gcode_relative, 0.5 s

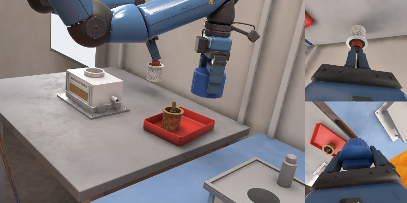R 581 -273 219, 0 0 -100, -35 -94 0, 83. L 701 201 163, 46 -8 -88, 18 98 0, 11. Base. Camera 40 -906 461, 49 80 -35, 87 -48 12

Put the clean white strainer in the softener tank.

T1 G91 G1 X0.0 Y0.0 Z0.0 A0.0 B0.0 C0.0 S70.0
T2 G91 G1 X-89.3 Y-13.6 Z63.5 A0.0 B0.0 C0.0 S0.0
